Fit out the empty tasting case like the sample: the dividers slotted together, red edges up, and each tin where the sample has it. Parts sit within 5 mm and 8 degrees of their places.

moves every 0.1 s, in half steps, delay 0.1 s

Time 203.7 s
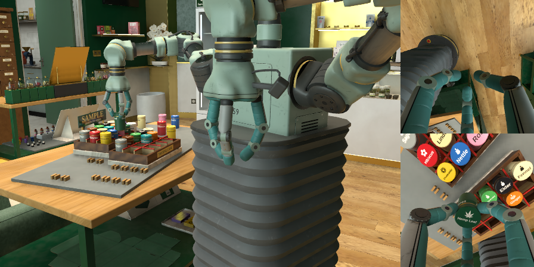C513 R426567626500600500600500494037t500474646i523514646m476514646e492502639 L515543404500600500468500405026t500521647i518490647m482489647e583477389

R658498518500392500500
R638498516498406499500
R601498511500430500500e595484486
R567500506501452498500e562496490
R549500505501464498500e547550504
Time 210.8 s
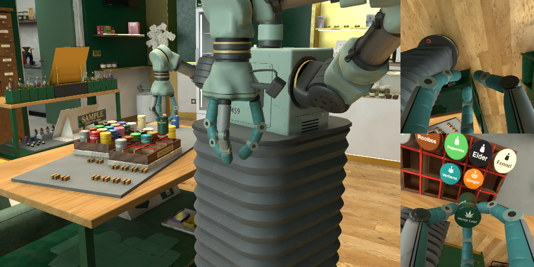C513 R465573631499600500562500578037t500474646i524514646m476514646e528543643 L514543407500600500466500406026t500521647i518490647m482489647e583477391

R469496459500496500500 B488495490
R462498454500494500500 B486494489
R461496450499494502500 B485494488
R459498449499494502500e432510504 B484494487
R460498448499494502500e429514501 B484494487
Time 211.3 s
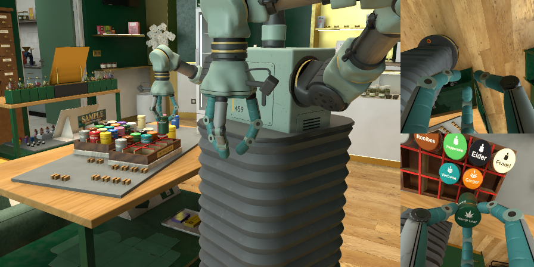C513 R465572631499600500563500578037t500474646i524514646m476514646e526544651 L514543414500600500463500407026t500521647i518490647m482489647e581477396

R459496445500494500500 B484493486
R457496443500492500500 B484493487
R455498442 B483493486
R457498444499494502500 B484494487
R460498448499494502500 B485494487
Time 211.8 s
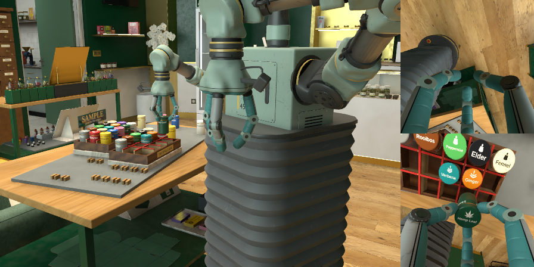C513 R465573631499600501563500578037t500475646i524514646m476514646e521545660 L513543425500600500459500409026t500521647i518490647m482489647e580477402

R463496451499494502500 B486494488
R465496451500494500500 B486494489
R468496456498494499500 B487495490
R471496459e440506490 B489496491
R475496465500496500500 B491497492
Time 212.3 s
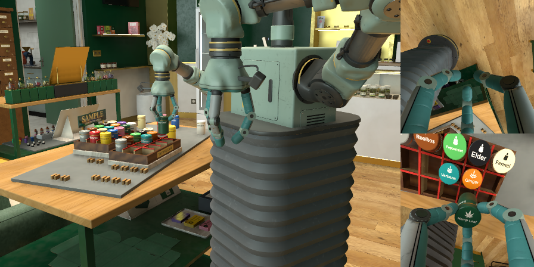C513 R465573631499600500562500578037t500475646i524514646m476514646e517545667 L513543433500600500455500411026t500521647i518490647m482489647e579477408

R480496471 B492497493
R484496476 B494497495
R490496484499498502500 B496498497
R494498492 B498499498
hold
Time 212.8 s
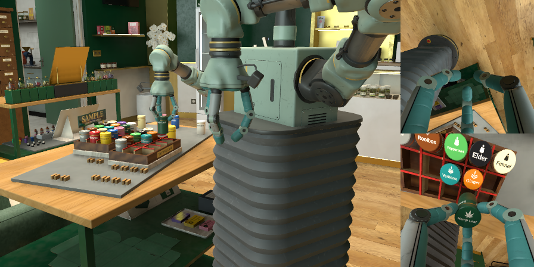C513 R464572631499600500562500578037t500475646i524514646m476514646e513546670 L513543437500600500453500412026t500521647i518490647m482489647e579477410

hold
hold
R504496499
hold
hold
R504512499
